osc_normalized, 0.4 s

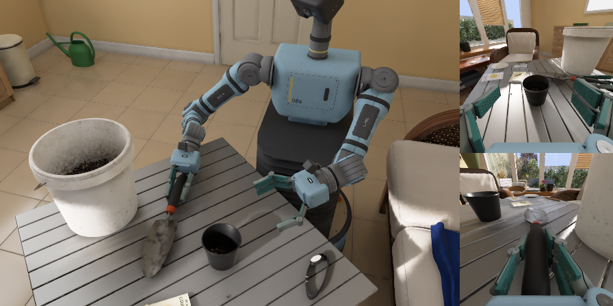R 505 -326 33, 96 9 -27, 10 -100 0, 30. L 591 -48 149, 56 -79 -25, -82 -57 0, 120. Camera 1184 37 806, -74 -22 -63, -27 96 -1

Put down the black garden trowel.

[-0.001, 0.003, -0.013, 0.000, 0.000, 0.000, 0.98, 0.000, 0.000, 0.000, 0.000, 0.000, 0.000, -0.99]
